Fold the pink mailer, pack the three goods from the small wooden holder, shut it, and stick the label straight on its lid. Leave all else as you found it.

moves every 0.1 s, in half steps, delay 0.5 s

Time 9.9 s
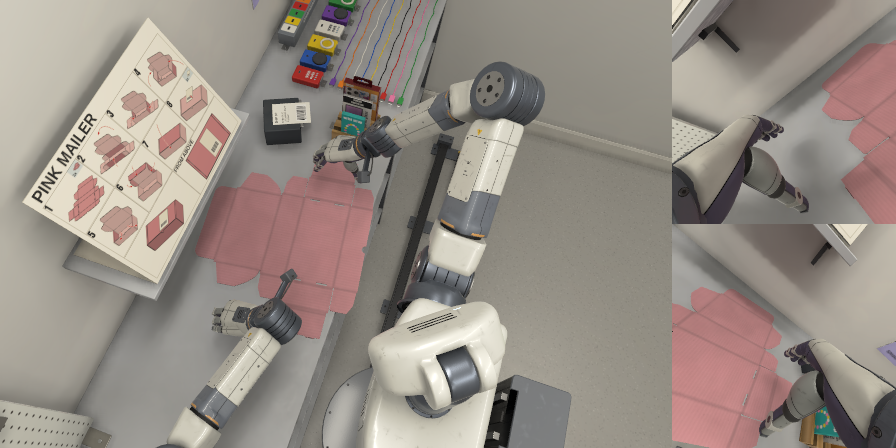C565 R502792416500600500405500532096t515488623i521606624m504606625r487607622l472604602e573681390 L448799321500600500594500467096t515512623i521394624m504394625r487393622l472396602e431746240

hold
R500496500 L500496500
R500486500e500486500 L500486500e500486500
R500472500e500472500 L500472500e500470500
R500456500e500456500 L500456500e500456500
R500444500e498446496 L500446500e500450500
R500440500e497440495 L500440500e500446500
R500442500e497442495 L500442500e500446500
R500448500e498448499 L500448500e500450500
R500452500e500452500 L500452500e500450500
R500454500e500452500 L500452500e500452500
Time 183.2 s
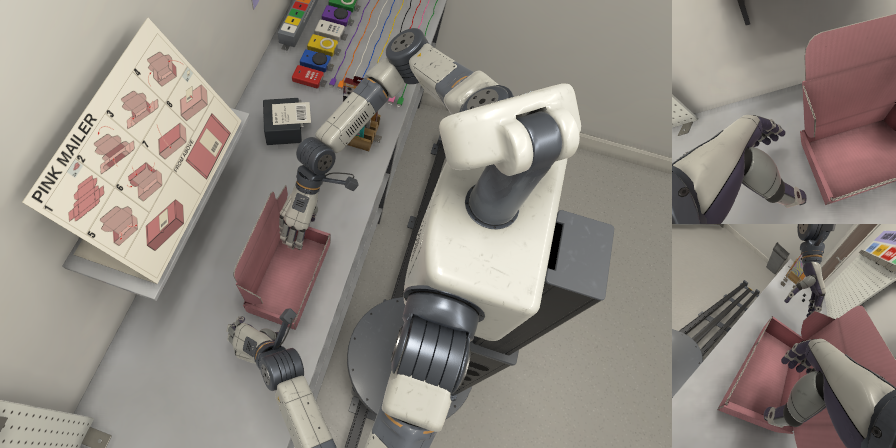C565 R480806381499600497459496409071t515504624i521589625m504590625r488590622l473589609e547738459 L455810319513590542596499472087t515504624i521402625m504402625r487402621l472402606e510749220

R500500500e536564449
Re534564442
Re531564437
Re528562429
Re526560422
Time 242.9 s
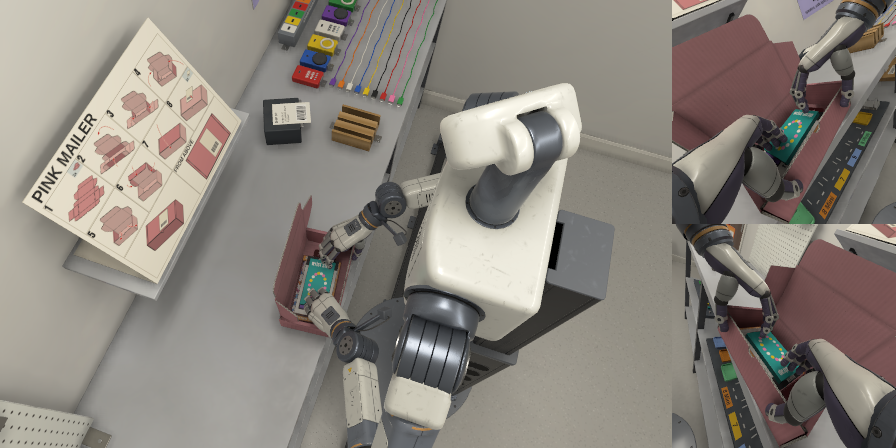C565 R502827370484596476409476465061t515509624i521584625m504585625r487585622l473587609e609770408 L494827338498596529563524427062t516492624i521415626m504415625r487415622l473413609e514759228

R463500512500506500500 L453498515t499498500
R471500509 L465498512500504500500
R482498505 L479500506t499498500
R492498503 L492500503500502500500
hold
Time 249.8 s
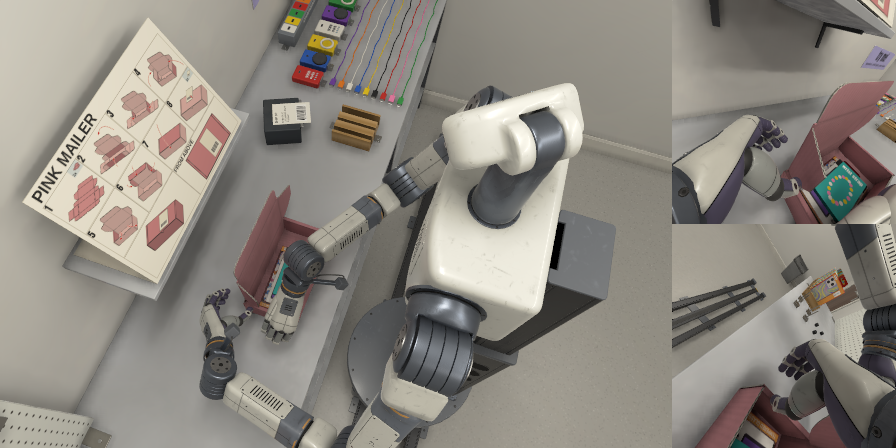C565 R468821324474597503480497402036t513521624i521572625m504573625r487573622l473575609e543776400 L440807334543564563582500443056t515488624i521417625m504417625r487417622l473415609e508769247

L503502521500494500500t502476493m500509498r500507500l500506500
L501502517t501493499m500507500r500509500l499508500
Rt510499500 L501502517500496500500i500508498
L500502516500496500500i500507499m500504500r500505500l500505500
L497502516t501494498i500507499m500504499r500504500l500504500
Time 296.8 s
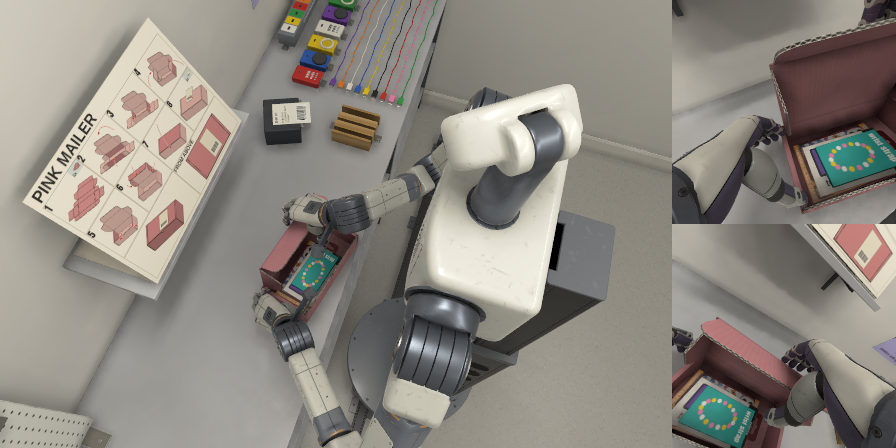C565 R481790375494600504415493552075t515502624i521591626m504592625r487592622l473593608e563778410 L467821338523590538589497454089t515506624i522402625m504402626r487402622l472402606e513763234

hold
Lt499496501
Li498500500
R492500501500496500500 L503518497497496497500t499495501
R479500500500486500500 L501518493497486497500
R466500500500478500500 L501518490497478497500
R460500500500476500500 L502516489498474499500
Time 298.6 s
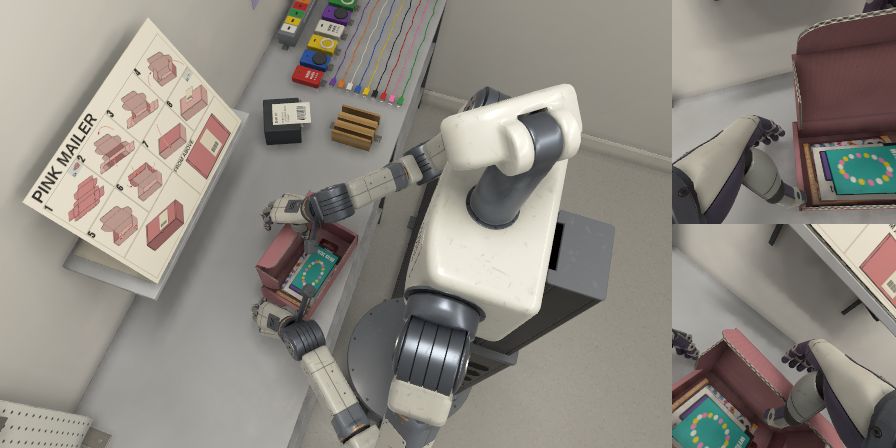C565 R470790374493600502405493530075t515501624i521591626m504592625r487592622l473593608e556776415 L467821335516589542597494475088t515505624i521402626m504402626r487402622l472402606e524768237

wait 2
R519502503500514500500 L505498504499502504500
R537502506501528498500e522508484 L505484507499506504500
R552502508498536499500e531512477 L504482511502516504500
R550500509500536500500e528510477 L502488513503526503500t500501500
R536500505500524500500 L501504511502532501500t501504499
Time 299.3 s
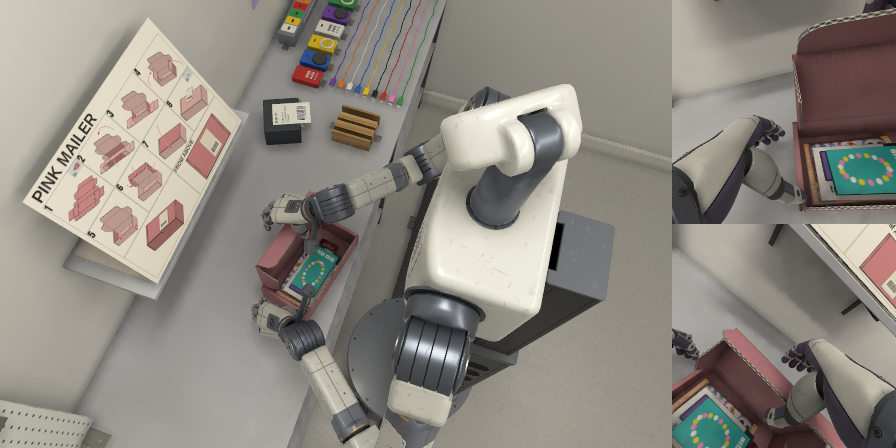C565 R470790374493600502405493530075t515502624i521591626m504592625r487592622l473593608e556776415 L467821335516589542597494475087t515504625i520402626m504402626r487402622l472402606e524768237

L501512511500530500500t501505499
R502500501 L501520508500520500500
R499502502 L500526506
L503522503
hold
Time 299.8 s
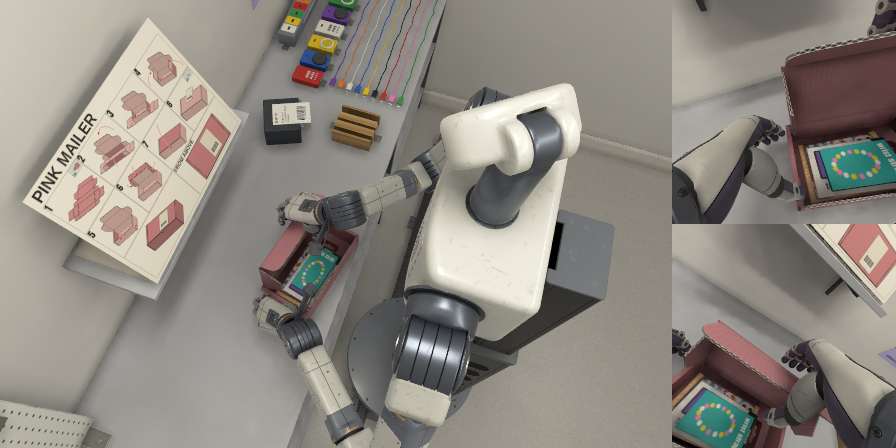C565 R479790376493600503414493551075t515502624i521591626m504592625r487592622l473593608e562778411 L468819337521590539592496461084t514501625i521402626m504402626r487402622l472402606e518765235

hold
Li499501500
Lt499499500
R507500495495500493500 Lt498499500
R522500487490500484500
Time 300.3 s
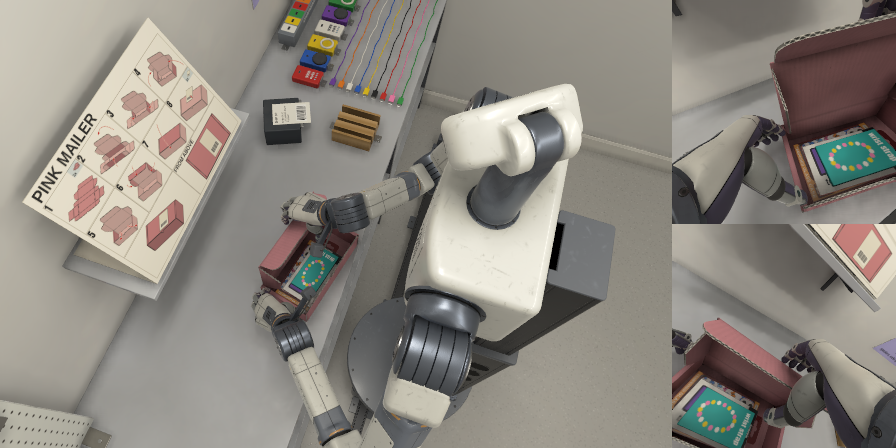C565 R480790376494600504415493552075t515502624i521591626m504592625r487592622l473593608e562778410 L467821339523590538588497453088t516505625i522401625m504402626r487402622l472402606e513764235

R536502481485500474500
R541504477484500470500
R542508476482500469500
R541510475482500471500 Lt497499500i498501500
R539518476484500476500 Lt497498500
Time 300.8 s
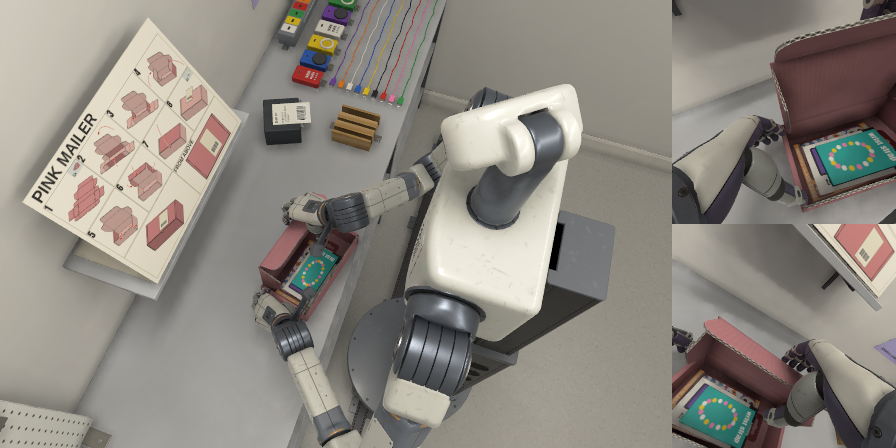C565 R482790375498600501414497552075t515502624i521592626m504592625r487592622l473593608e562778409 L467821339523590538588497453088t516505624i522402625m504402626r487402622l472402606e513764235

R535526478489500482500
R527526484493500486500
hold
Ri500498500 Lt497498500i498502500
Rm500499501
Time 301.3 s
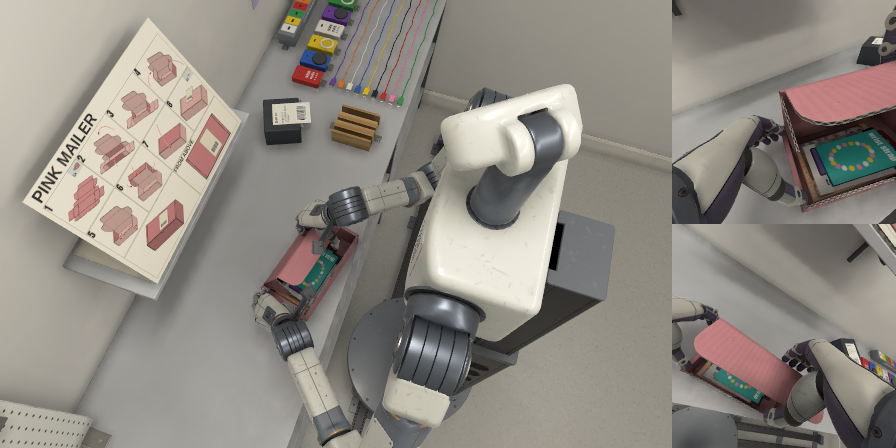C565 R492791369520597488417523550076t515502624i521593625m504593625r487592622l473593608e563780402 L467821339523589538588497453088t516505624i521402625m504402626r487402622l472402606e513764235

hold
R500506500500502500500i499499500
R501520496505508507500
R504534493510512516500 Lt497497501
R504540493517512526500 Li498503501
R501536496521508531500e541496523
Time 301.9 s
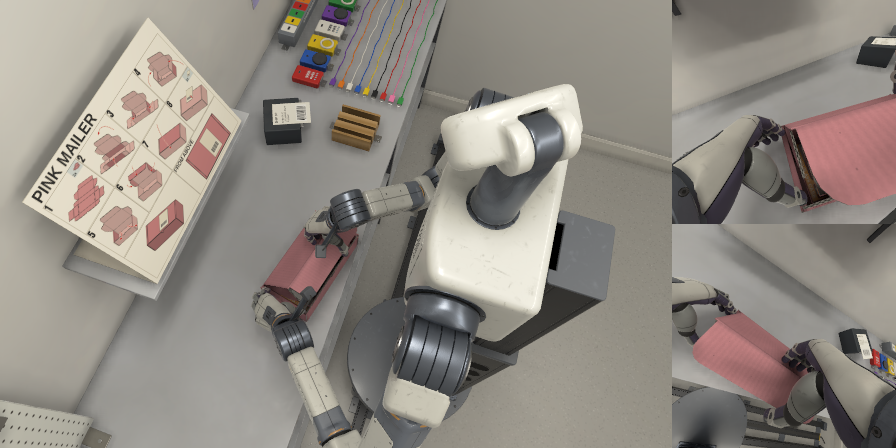C565 R496794367525596485418529550075t515502624i521591625m504592626r487592622l473593608e566780401 L467821339523589538588497453089t515505624i521401625m504402626r487402622l472402606e513764235

R497534500524504534500i501501500m500499500 Lt497497500
R492534503522500533500 Lt497497500i499503501
R482540511514500520500
R471544518
R461548524495500496500t500501500
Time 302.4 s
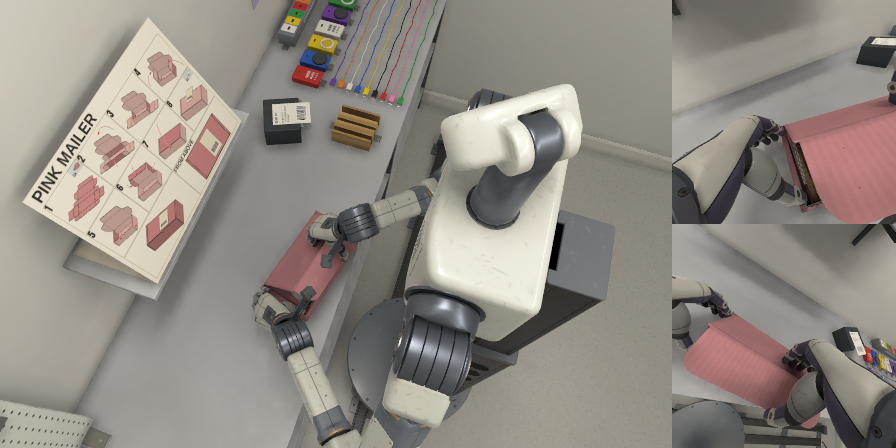C565 R496800366510599493419512557075t515502624i520591625m504592626r487592622l473593608e573780402 L467821339523589538588497453088t515505625i521401625m504402626r487402622l472402606e513764235

R461544524489500488500 Li499504501
R470530519m501498500 Lt497497500
R485516511495500493500t501505501
R495508503t501506501m500496500
Rt501507501i499499500 Li499504500
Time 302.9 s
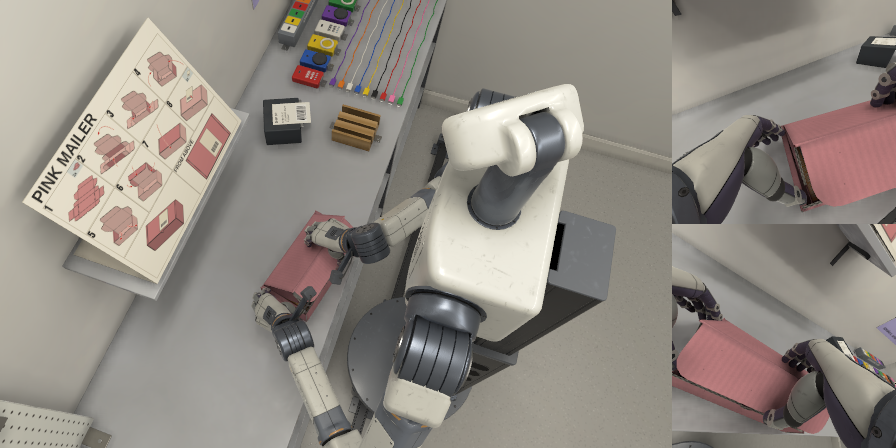C565 R492809368497600503418496558079t514499624i521592625m504593625r487592622l473593608e575779406 L467821339523589538588497453088t515505624i521401625m504402626r487402622l472402606e513764235

Rt501506501i499498500m500498500r500496500l500498501
Rt501509501i500496500r500495500l500496501
Rt501510501i500495500m500497500 Lt497496501
R500514500503500503500i500496501r501500500 Li499505501
R505524497508500509500m500498501
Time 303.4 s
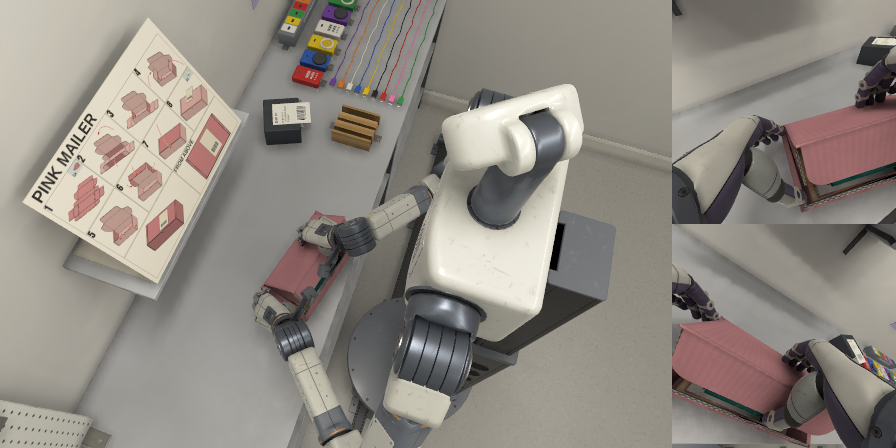C565 R488812370501600499418501558080t515498624i521593625m504593625r487592622l473593608e573779407 L467821339523589538588497454088t515505624i521401626m504402626r487402622l472402606e513764235

R511534494512500516500t500506501i500498501m500499501r500499500
R516540490511500518500t500504500e527498505
R518534492506498508500t500505500r500499500
R519522493494494492500t500507500i500496500m500496500
R519512493486490480500t500507501
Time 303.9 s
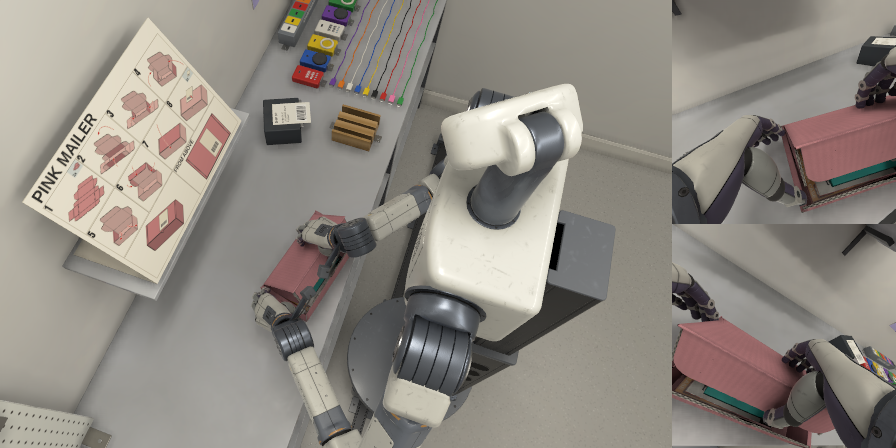C565 R488813370498600502418498557076t515501624i521591625m504593625r488591622l473589609e574779407 L467821339523589538588497454088t515505624i521401625m504402626r487402622l472402606e513764235

R522512493483490474500t501508501m500495500 Lt497496500i498506501
R521516491486492477500t501507500i500494500m500493500r500499500
R517522493489496482500t500506500r500501500l499504499
R510522495t500494499i500501500m500497500r500503500l499505499 Lt497495501
R504518498495500493500i500503500m500498501
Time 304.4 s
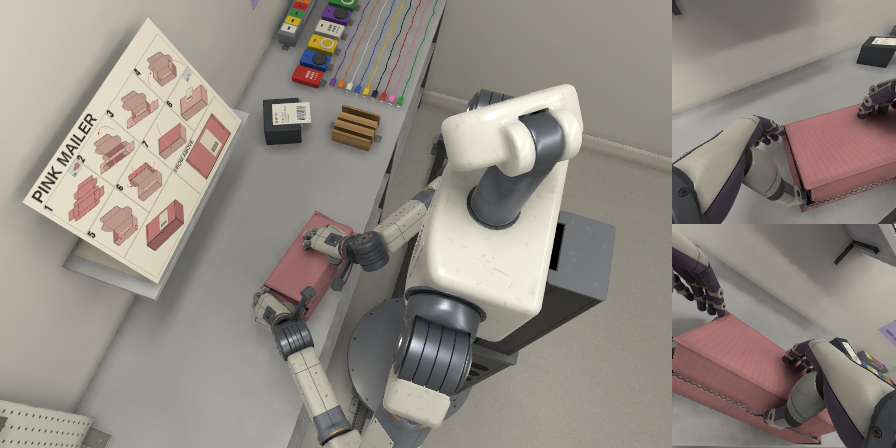C565 R492817368494600504417493555077t515503624i521593625m504597625r488590622l473589609e578779408 L467821339523589538588497454088t515505624i521402625m504402626r487402622l472402606e513764235

Ri500504500 Lt497494501
R497502500500500500500t500497500i500505500m500498501 L497502500500500500500
hold
Rm500498501 Li499506502
R499502502i500499500 Li500503501
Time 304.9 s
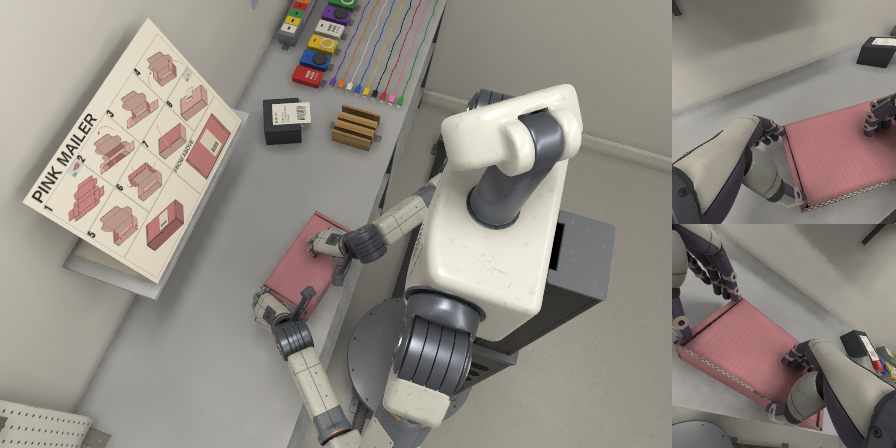C565 R496820367504600497415505552071t515505624i521589625m504593624r488592622l472593608e579778409 L467821339523589538588497453088t515505624i521402625m504402626r487402622l472402606e513764235

Rm500499501 Lt500498501
L504508501t500499500i501501500
R499506502498500496500i500499500 L508518499497498497500t501501500i501500500
R499510502497500495500 L511524499i501499500
L513524498495498496500t501502500i501498500
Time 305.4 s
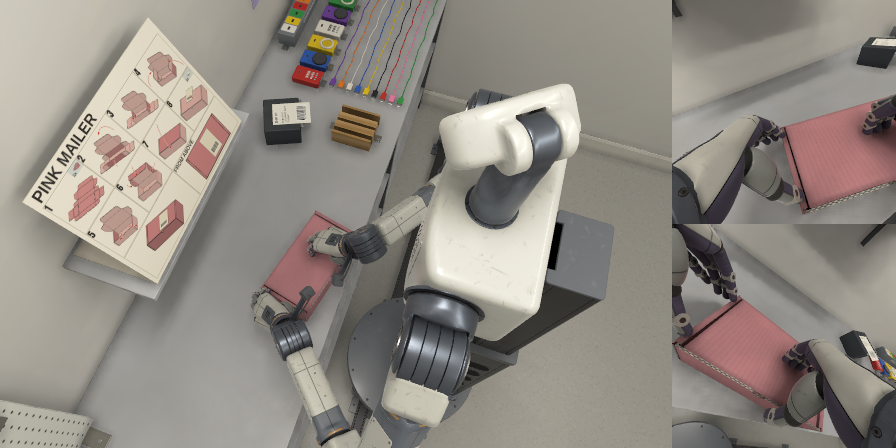C565 R495820367504600498415505552076t515502624i521593625m504592625r488592622l472593608e579779409 L467821339523589538588497453083t513501625i520405626m504402626r487402622l472402606e513764235

Lt501503499i500498499
R502510501 Lt501504499i499498499
Lt501506499i499498499
R502508501t500501500i500499500r500499500 Lt502507499
R503482508500500500500 Li498498500
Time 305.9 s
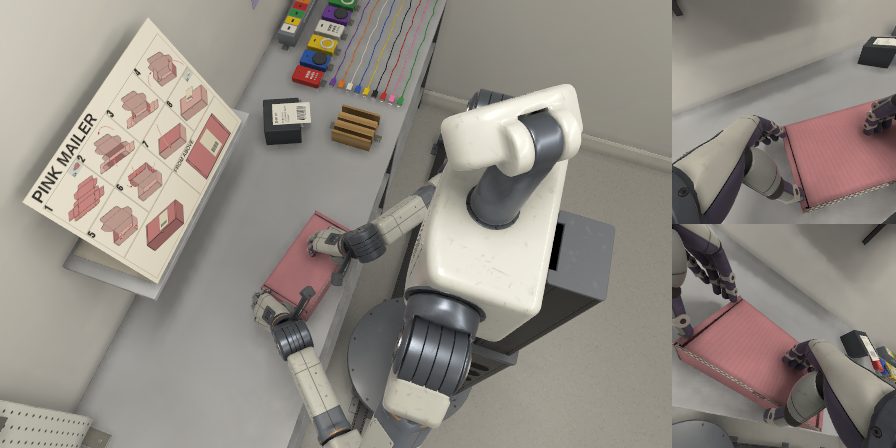C565 R495820367505600497415506552075t515502624i521592625m504591625r488592622l472593608e578778409 L467821339523590538589497454082t514500625i522405626m504402626r487402622l472402606e513764235

R505450518503500505500t500503500i500497500m500497501r500497500l500498501 Lt502507499i498498500
R506428542507496517500t500506501m500498500r500497500 Li498499500
R506430566512490526500t500513500i500493500m500496499r500496500l500497501e532470576 L506516500t499506499i498498500m500497500r500497500l500497499
R507454586510480528500t500502500i500498500m500499499e546450612 L506494500497500497500i497497500
R505474595506470527500t500508499i500494500m500497499r500497500l500498500e550428634 L504464498497500500500t499504499
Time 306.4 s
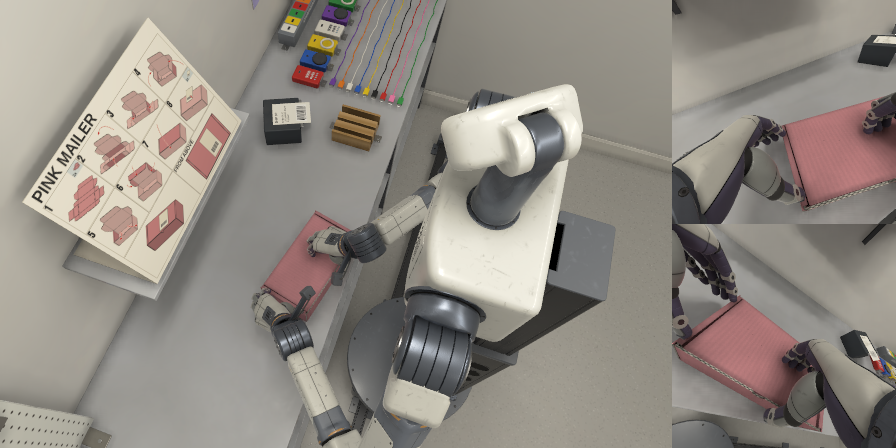C565 R496820367505600497415506552074t515502624i521591625m504591626r488592622l472593608e579778409 L467821338523590538589496454087t516504624i522402625m504402626r487402622l472402606e514764235

R502492598500462521500t500497500i500499500m500498500e551408643 L500440500497506503500t499501500
R504500596499460520500t500499500i500499500m500497500r500498500l500498500e545392637 L500434503496516507500t499495501i501503500m500502500r500502500
R504502593498460517500t500497500e538382624 L499452507494528510500t499491503i501502501m500501500l500502501
R504502593498460517500t500501500i500498500m500497500r500497500l500497500e533376608 L499470510491536513500t500497501i501500500m500502500l500499499
R502502595498460517500t500504500m500499500l500498500 L497484513488540514500t500496500i501504500m500503500r500503500l500501500
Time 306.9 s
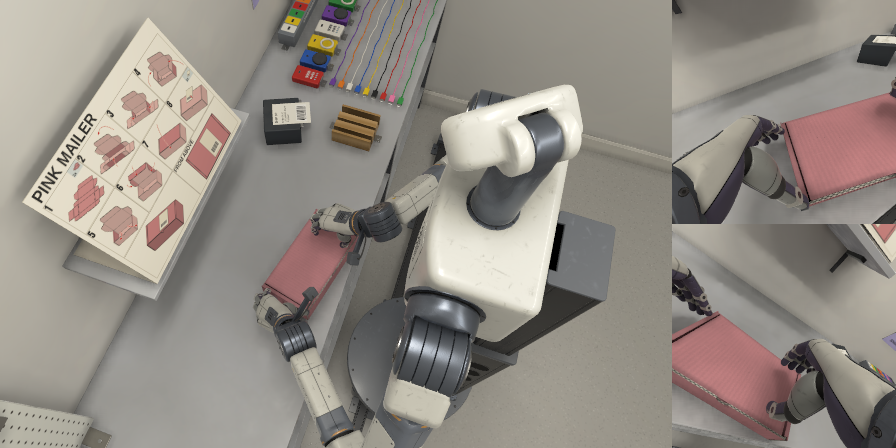C565 R497807382487599503410487542060t515511625i521585625m504587625r488587622l472589609e587770427 L468820338523590538589497454096t516511623i520397625m504399626r487399622l472399604e514764234

R501502596497458519500t500502500i500498500m500498500l500498500 L498490514489542512500i501504500m500504500r500505500l500503502
R501502599497460519500t500505500i500497500r500498500 L498492514489542512500i500503500m500505500l500505503
R502502605497460521500t500501500m500498500r500498500l500497500 L499494513491542513500t500497500i500503500m500505500r500505500l500507503
R503504603499464520500t500505499i500497500r500497500 L499494513491538513500t500495500i500504500m500505500l500502501
R504508602500470518500t500499500i500499500m500498500 L501494511491536511500l500502501
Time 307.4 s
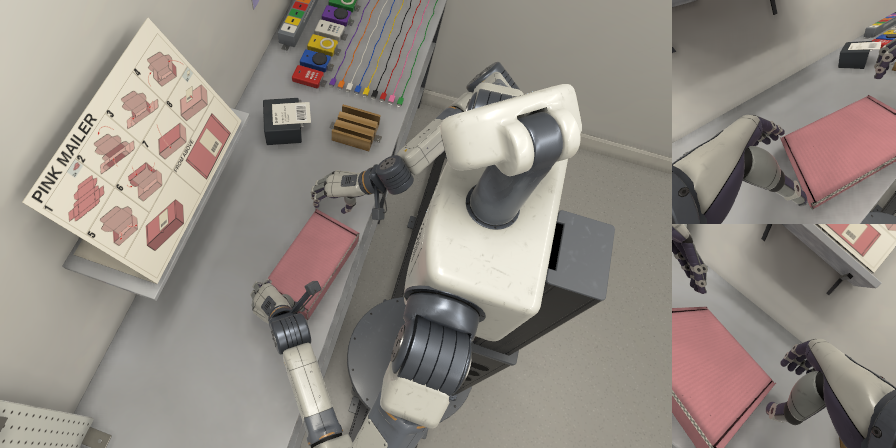C565 R497806404473596496404473511057t515511625i521583625m504583625r488584622l473585609e595744455 L468809340522594528577501436089t515505625i521401626m504402626r487401622l472400604e504759232

R504510605500476518500t500504500i500497500r500497500l500498500 L502494513491534511500t500496500i500503500m500504500r500504500l500504501
R505510616499482520500t500500501i500498500m500498500 L501496514489538512500t500496500i500503500l501504501
R504508626499490523500t500502500i500497500m500495500r500496500l500497500 L501496514491540513500t500496500i500503500m500505500r500505500l500505501
R503510627500498524500i500499500m500500501 L499496513489540512500t500496500i500503500
R502512626500508524500t500510499i500495500m500498500r500496500l500496500 L499496513489540512500t500496500i500503500m500505500r500505500l500505501
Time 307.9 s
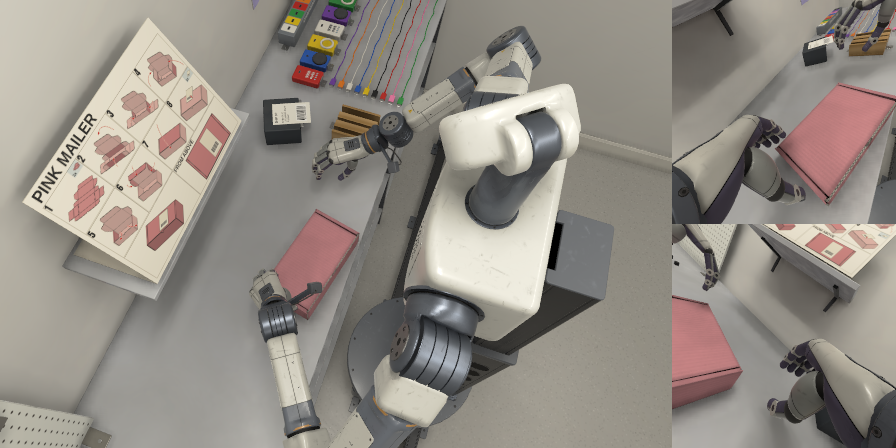C565 R497807427461591485410459483049t515516624i521579625m504581625r488580622l473582609e605732458 L468808342519597513553501415076t515499625i521407626m504409625r487408622l472405607e493754235

R503514625500514524500t500502500i500499500 L501496514488540514500t500496500i500503500
R503514625499520523500t501511498i500494499m500495499r500497500l500496500e460556470 L501496514490542515500t500496500i500509500m500505500r500505500l500505500
R504516623499524523500t500499500i500498500m500495500 L502494513491542513500t500496500i500503500l500503500
R502514616499524520500t500499500i500497500m500496500r500498500l500498500 L501494511491536511500t500496500i500503500
R502512592498520517500t499500500m500501500 L501496508495520506500t500498500i500501500
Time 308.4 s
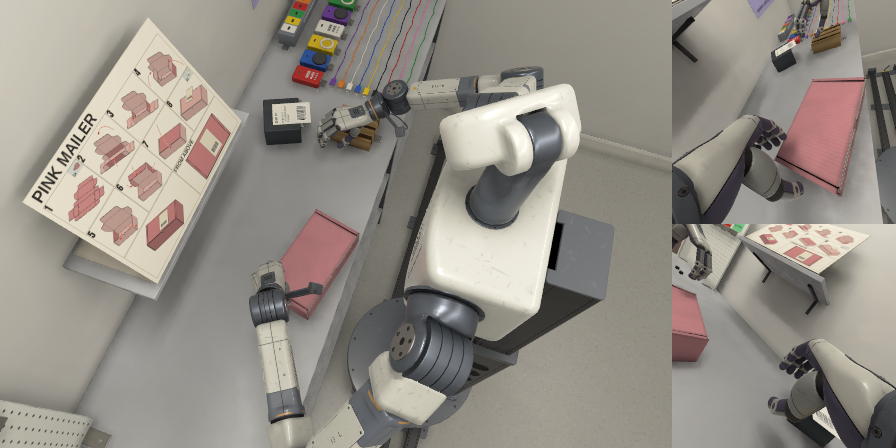C565 R497809456447583482420444478043t515519624i521576625m504578626r488576622l473578609e609747445 L468807345511599500524498403065t515493625i521412626m504415626r487414622l472413609e485752241

R500508564501512511500t500508499i500496500m500499500 L500500503497508503500t500490499i500506499m500503499
R501506535500508506500t500500501i501500500m500499500 Lt500498500i500501500m500501500
R501502517t500503500i500497500m500497500 L501500498500500500500i500501500
R502500504500502500500t500495501i500502500 Lm500499500
L500500500
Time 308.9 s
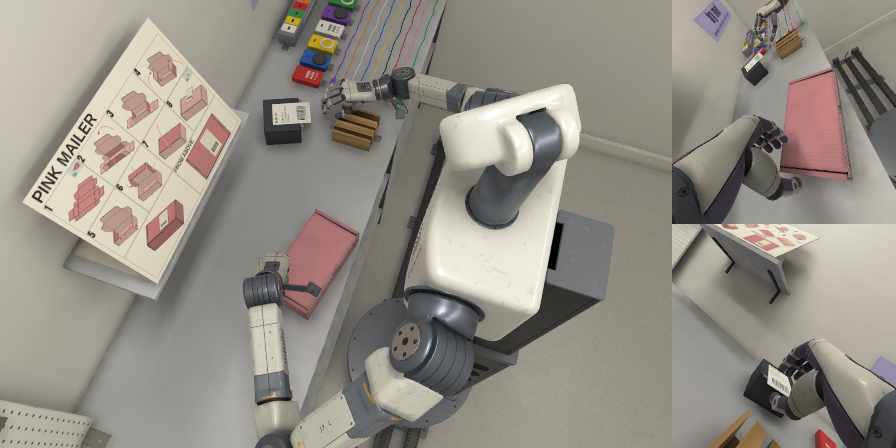C565 R497812483431572491429431491034t515523624i521571625m504573625r488572622l473574609e597758441 L468806347500600491495491401054t515488625i521418626m504420626r487419622l472417609e478750247

R500500500 Lt500501500
hold
hold
hold
hold
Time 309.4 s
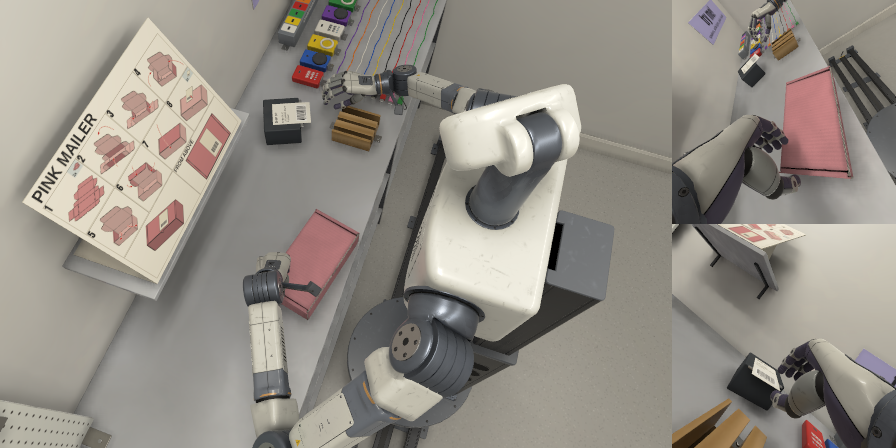C565 R498812488429570493430429493031t515524624i521570625m504571625r488572622l473574609e594759441 L468806347499600491494491401050t515485625i521420626m504421625r487419622l472417609e478750247

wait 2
R469524499499500510500t500503499r500498500l500498500
R437546496498500517500t500507499i500497500m500499500r500497500l500497500
R417554492498500517500t500503500i500499500m500500501
R422540493499500510500t500505499i500497500m500499500
R436524494500500506500t500499500i500499500
R447514494t500497500m500498500
R469508496
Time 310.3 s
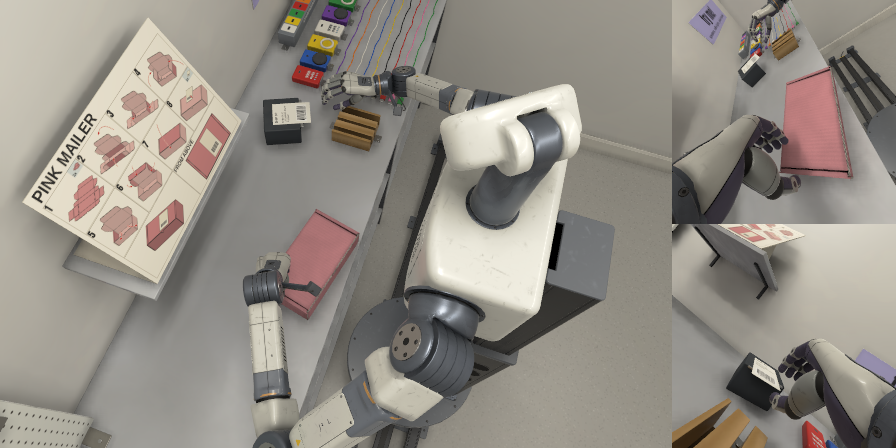C565 R493816488425566493434425494030t515526624i521571625m504570625r488570622l473572609e586762441 L468805347499600491495491401051t515486624i521420626m504421625r487419622l472417609e478750247

hold
R497502500
Rt500503501i500496500m500495500r500495500l500495500
hold
Rt500504500i500496500m500495500r500495500l500495500
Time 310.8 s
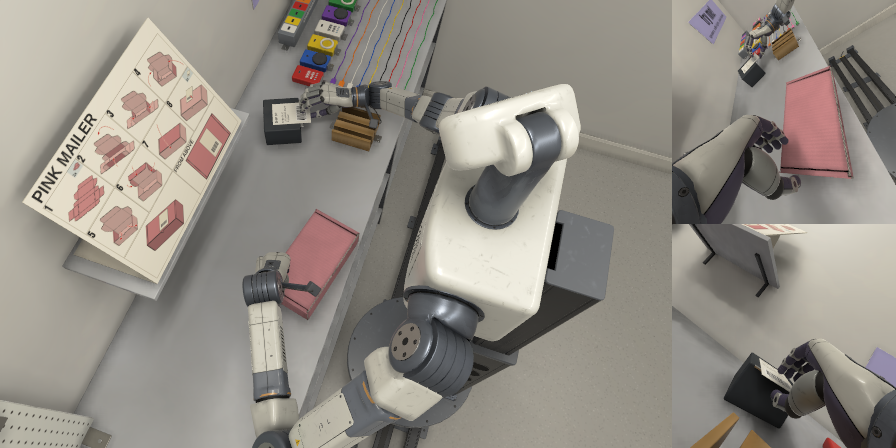C565 R478822486422562493439421494028t515526624i521568625m504569625r488569622l473571609e565763441 L468806347499600491495491401051t515486624i521420626m504421625r487419622l472417609e478750247

Rt500505500i500496500m500495500r500495500l500495500
Rt500505500i500496500m500495500r500495500l500495500
Rt500504500i500495500m500495500r500495500l500495500
Rt500505500i500495500m500495500r500495500l500495500
Rt500505500i500495500m500495500r500495500l500495500
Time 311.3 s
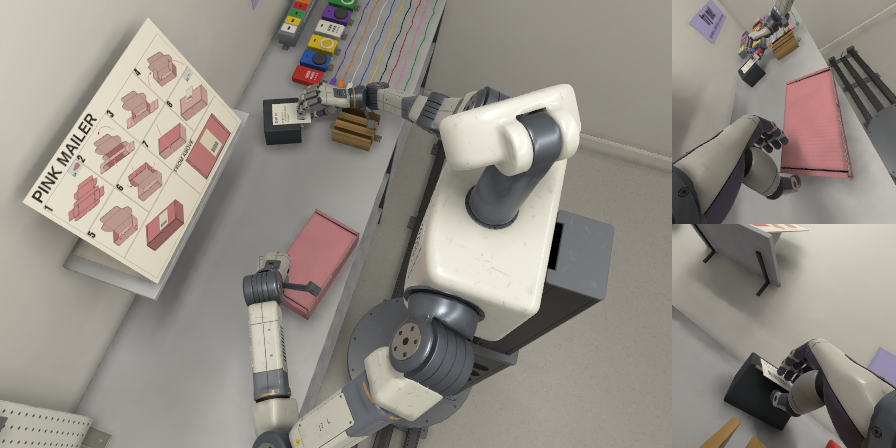C565 R478822486422562493438422494021t515528625i521565625m504564625r488564622l473566609e564763441 L468806347499600491495491401051t515486624i521420626m504421625r487419622l472417609e478750247

Rt500505500i500495500m500500499r500495500l500495500
Rt500506500i500495500r500495500l500495500
Rt500504499i500498500m500496499r500496500l500496500
Rt500509497i500496498m500495499r500498499
Rr500497498
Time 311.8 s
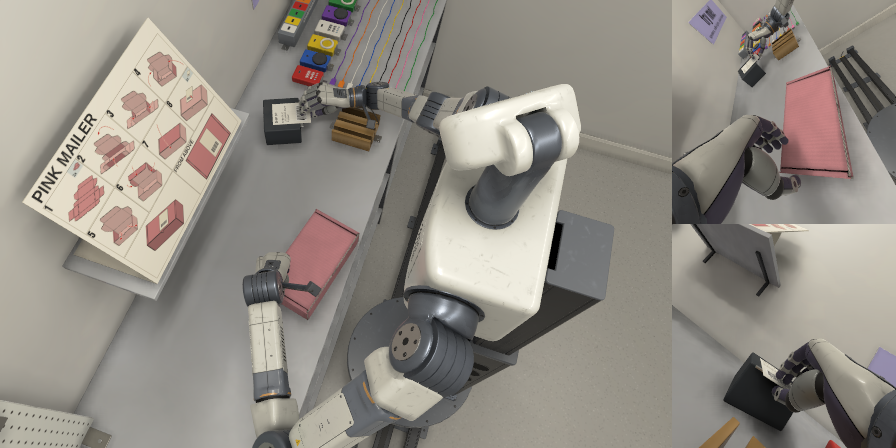C565 R478822486422562493438421494008t515535625i521557625m504558626r488556622l473558609e564763441 L468806347499600491495491401051t515486624i521420626m504421625r487419622l472417609e478750247

hold
Ri500496498
Rt501506498i500495498m500496498
Rt501507497
Rt501508497i499495498m500495498
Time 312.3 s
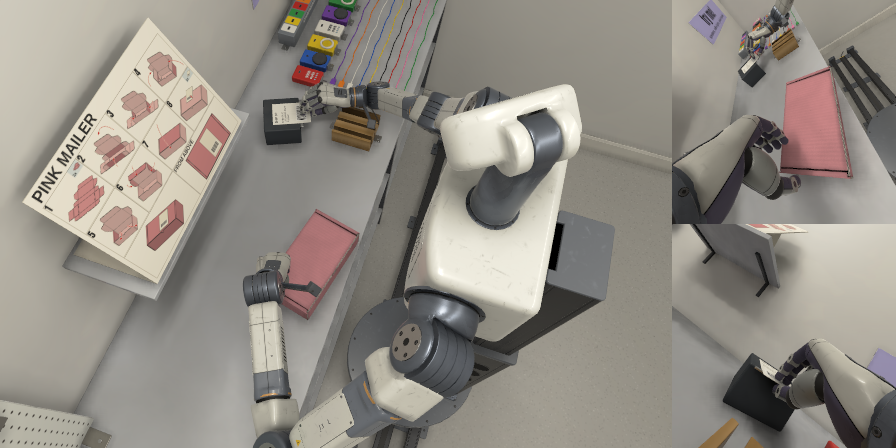C565 R478821486422562493439421494003t515538624i521556625m504556625r487553622l473553609e565763441 L468806347499600491495491401051t515486624i521420626m504421625r487419622l472417609e478750247

Rt501508497i499494498r501497499
Rt501509497m500495498
Ri500493498m500494498 L499502504
hold
hold
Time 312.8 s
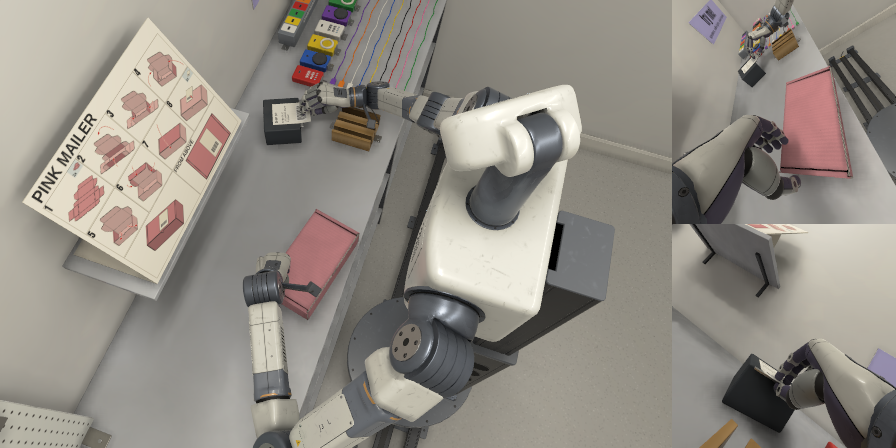C565 R478821486421561493439421494000t515540623i521555625m504556625r487553622l473553609e565763441 L468806347499600491495491401051t515486624i521420626m504421625r487419622l472417609e478750247

hold
R494488500
R489466501
R480450499
R476444497t501509497i499495498r500497499l500499500
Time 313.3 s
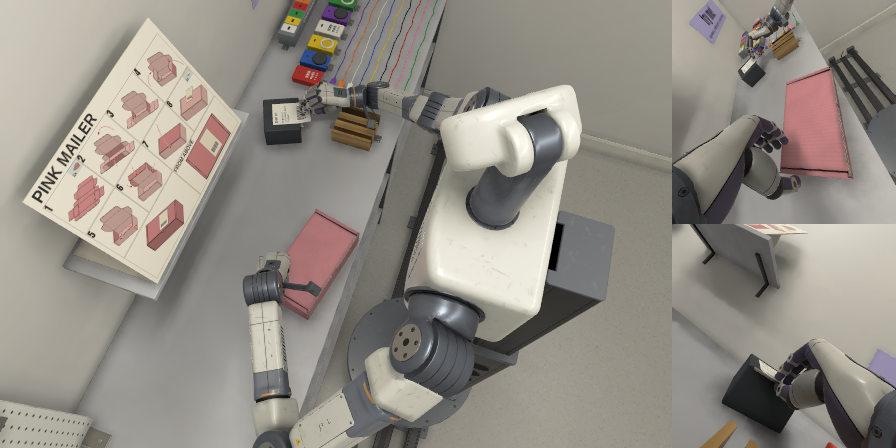C565 R478821486421561493439421494000t515540623i521554625m504555625r488553622l473553609e565763441 L468806347499600491495491401051t515486624i521420626m504421625r487419622l472417609e478750247

R473444495r499500500
R471442496i499494497
R480432499m501496498
R491422495500502500500e549486508 L500500500
R511424470498508496500e583490493
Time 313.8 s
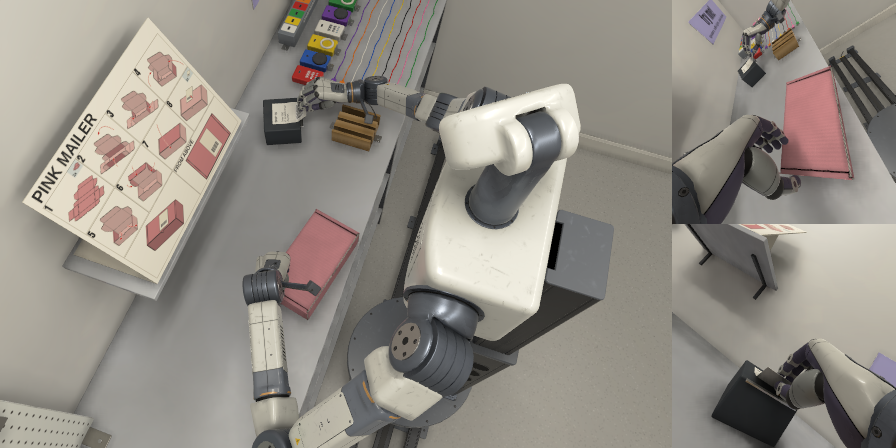C565 R475814486422562493438422494000t515542623i521553625m504553624r488550621l473553609e572764441 L468806348499600491495491401051t515486624i521420626m504421625r487419622l472417609e478750248

R528440437498516493500e609494476
R542460404497522492500
R543478386498526490500
R544488379496528489500
R543492378496530489500
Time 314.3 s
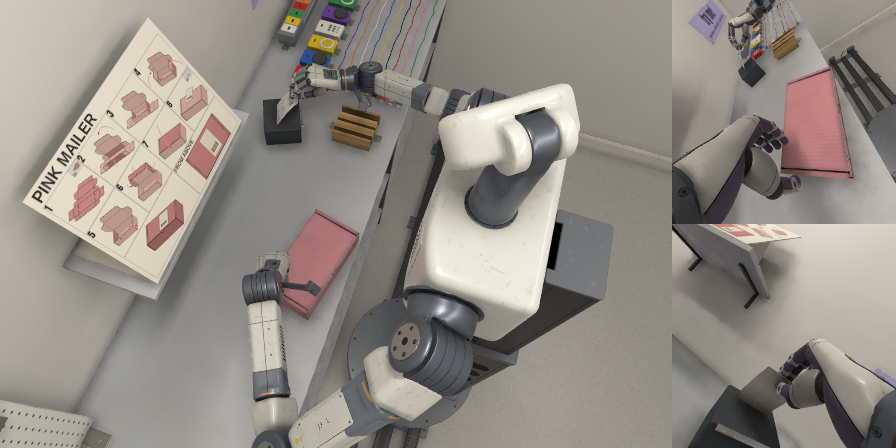C565 R471798484423563494437422495000t515542623i520553624m504553624r487551621l473552609e582761442 L468806348499600491495491401051t515486624i521420626m504421625r487419622l472417609e478750247

R545492378496530489500
R545492378496530489500
R546492381498530487500
R544492379496530486500e544508422
R543494381498528487500e536514407
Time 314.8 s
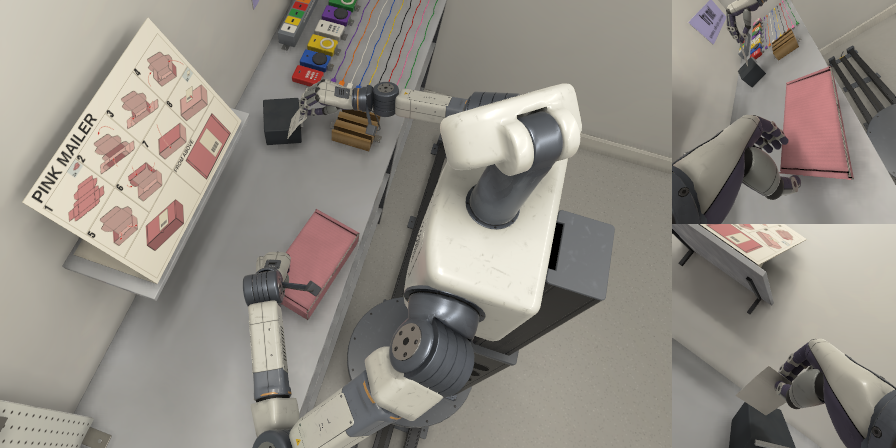C565 R482792460429570508431428511000t515542623i520553624m504553624r487551621l473552609e609759431 L468806347499600491495491401051t515486624i521420626m504421625r487419622l472417609e478750247

R543494381496528489500t501507498r501499500e529518385
R540496378496528489500
R531498376498526490500e510514355
R513502376500520494500e495512390
R494508376503514500500e480516435
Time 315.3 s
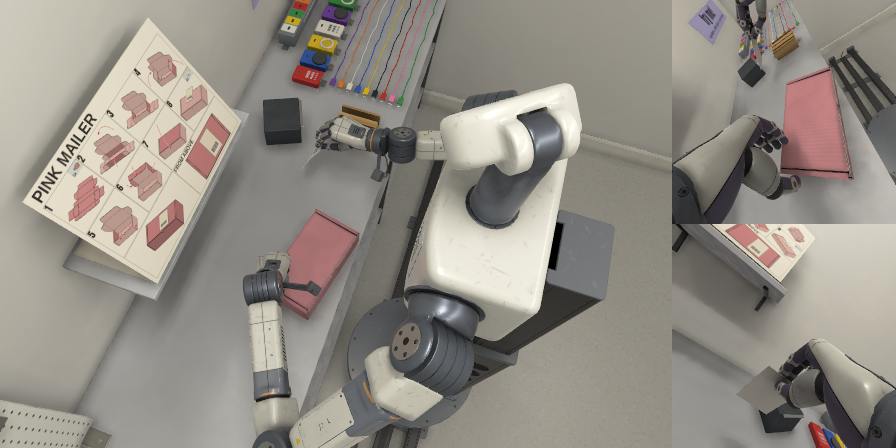C565 R493791432440577523429436530000t515542623i520553624m504553624r487551621l473552609e621760413 L468806347499600491495491401051t515486624i521420626m504421625r487419622l472417609e478750247

R473514379505508507500e459528480
R459518382506504511500e440540508
R450518384508500512500e421548524
R450518390508498512500e411550523
R457516409508496509500e420540515
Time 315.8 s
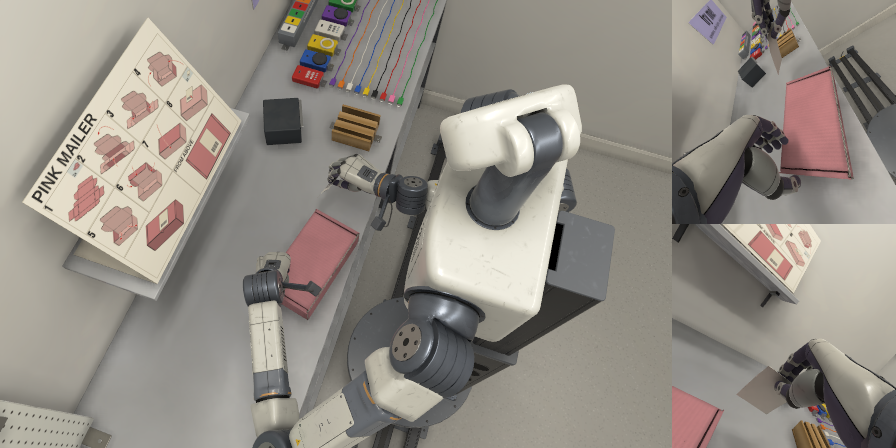C565 R499791404450580532433440544000t515542623i520553624m504553624r488550621l473552609e623764386 L468806347499600491495491401051t515486624i521420626m504421625r487419622l472417609e478750247

R469514436505498507500e443526501
R480508462502498504500
R492504482
R498502493
hold
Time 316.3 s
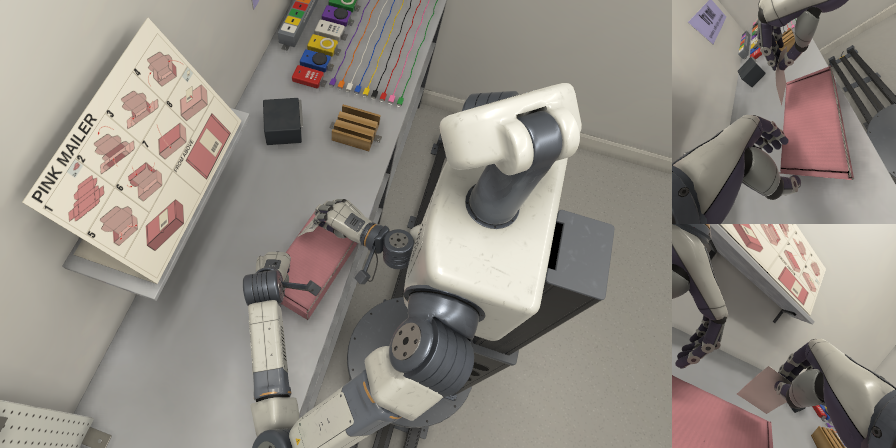C565 R488794378443573538439432540000t515542623i520553624m504553624r488550621l473552609e606774388 L468806347499600491495491401051t515486624i521420626m504421625r487419622l472417609e478750247

Rt500507498m500495497
hold
R500500500502500501500
hold
hold
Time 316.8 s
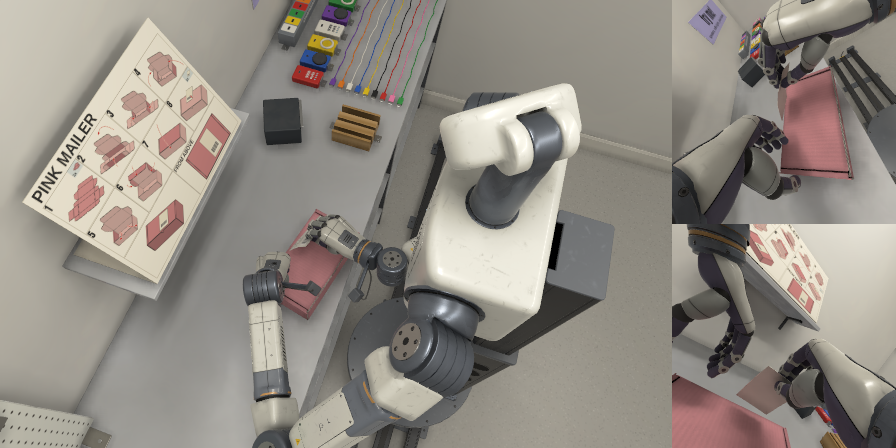C565 R486796373441572538440430539000t515542623i520553624m504553624r488550621l473552609e601776387 L468806347499600491495491401051t515486624i521420626m504421625r487419622l472417609e478750247

hold
R497514503504488495500
R498526506509478492500
R499524507510480495500
R502512504504490498500
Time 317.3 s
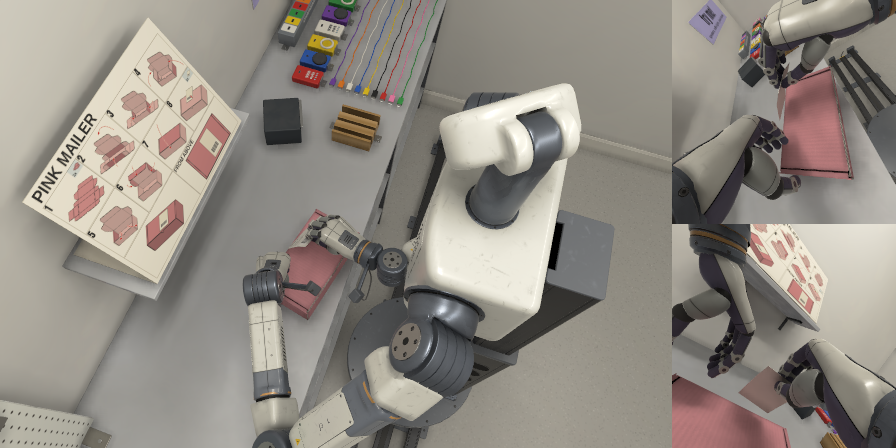C565 R486796373441571539441430539000t515542623i520553624m504552624r488550621l473552609e601776387 L468806347499600491495491401051t515486624i521420626m504421625r487419622l472417609e478750247

hold
hold
hold
hold
R501514498
R508530494502500501500
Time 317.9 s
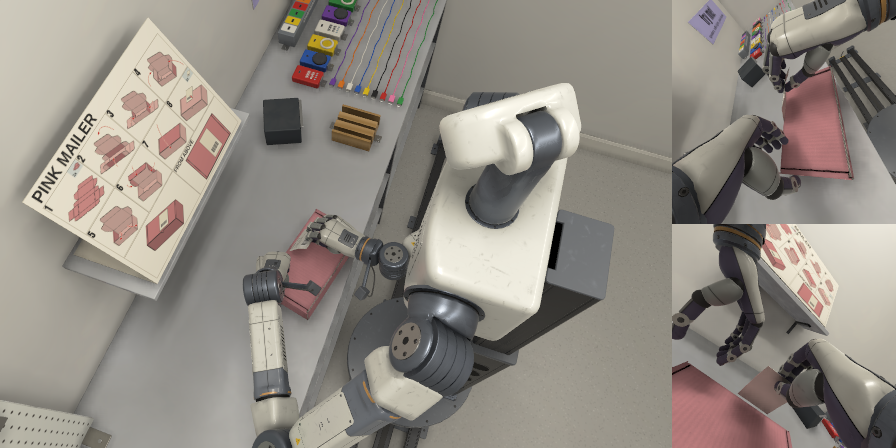C565 R485799374439571535435430529000t515542623i520553624m504552624r488550621l473552609e602775394 L468806348499600491495491401051t515486624i521420626m504421625r487419622l472417609e478750247

R520542486505500507500
R531542479508500512500
R535546478509500514500i500493498l500499500
R534548479509500514500 L503502505500502500500
R530554484509500514500 L515512532500510500500
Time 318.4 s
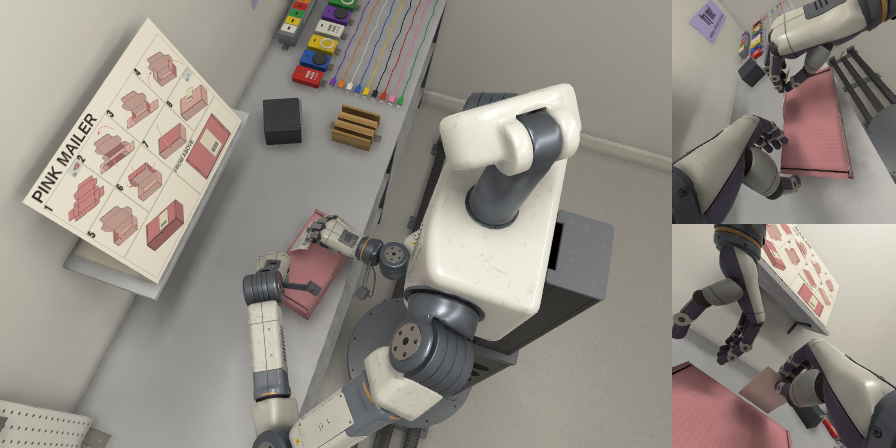C565 R486801373439571535435430529000t515542623i520553624m504552624r488550621l473552609e602775394 L468806347499600491495491401051t515486624i521420626m504421625r487419622l472417609e478750247

R523552486508500512500t500508497 L531524562500518500500
R514536491506500508500 L542534582500524500500
R504516498502500504500 L544536586500524500500
L539538577500522500500
L533540563500518500500
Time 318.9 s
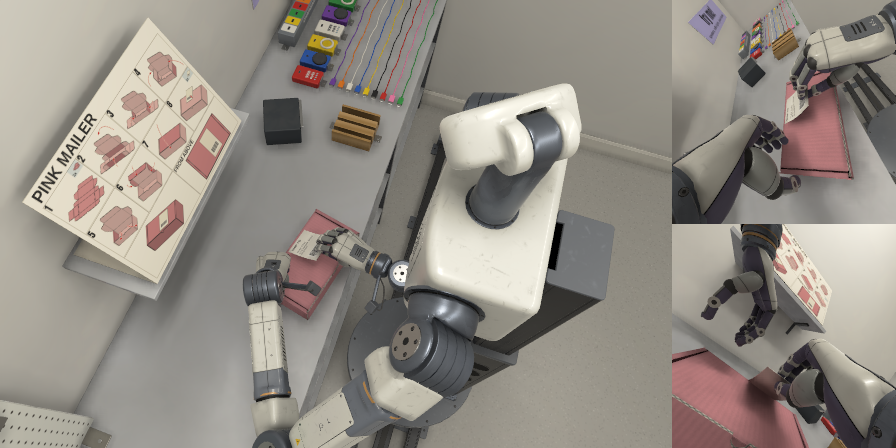C565 R492811369433563540442422524000t515541624i521553625m504552624r488550621l473551609e601776394 L468806348499600491494491401051t515486624i521420626m504421625r487419622l472417609e478750249

R501500498 L520546538500512500500
L508546518
L502534501
hold
Li500498500m500498501
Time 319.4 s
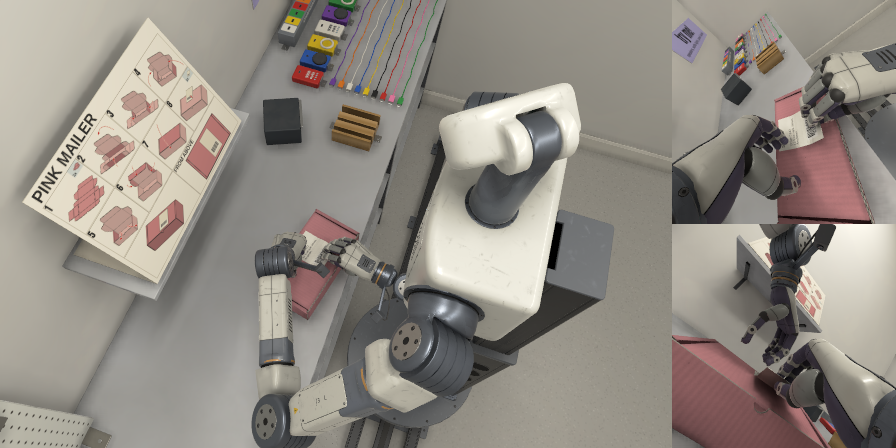C565 R495816368430558541446419522000t515541624i521553625m504552624r488550621l473551609e599776393 L477814366498600491476491403051t515486624i521420626m504421625r487419622l472417609e477757267

Li500497500
Lm500497501
Rt500504499i500496499m500498500 Li500496501
Rt499500500i500499500m500499500
Rt500498500i500502500m500502500r500502500l500502500 Li500495501m500496502
